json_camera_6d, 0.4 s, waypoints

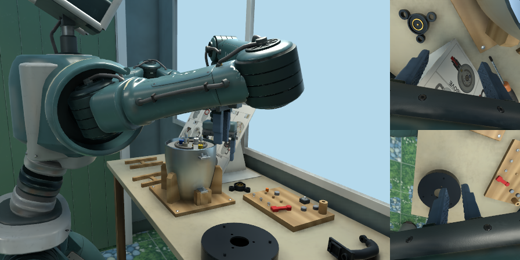R 64 19 788, -2 98 22, 55 -18 82, 22. L 83 89 1123, -1 98 21, -95 -8 32, 80. Base. Camera 1207, 1 -98 -21
{"right": {"position": [0.064, 0.019, 0.788], "rotation": [-0.838, -0.132, 0.530, 0.546, -0.175, 0.819], "gripper": 0.022}, "left": {"position": [0.083, 0.089, 1.123], "rotation": [-0.326, 0.197, -0.925, -0.945, -0.082, 0.316], "gripper": 0.080}, "base": [0.000, 0.000, 0.000]}

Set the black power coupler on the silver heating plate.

{"right": {"position": [0.136, 0.067, 0.662], "rotation": [-0.837, -0.128, 0.531, 0.546, -0.171, 0.820], "gripper": 0.022}, "left": {"position": [0.150, 0.153, 1.055], "rotation": [-0.183, 0.208, -0.961, -0.983, -0.043, 0.178], "gripper": 0.080}, "base": [0.000, 0.000, 0.000]}
